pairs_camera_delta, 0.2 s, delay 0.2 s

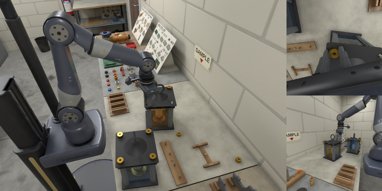R 24 32 915, 5 78 63, -41 -56 72, 24. Base. Camera 1652, -5 -78 -63

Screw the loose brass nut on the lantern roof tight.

position x=+0 y=+0 z=+1 rotation rx=+0.0 ry=+0.3 rz=+0.3 grip=+15 | base forward=+0 left=+0 turn_left=+0.0
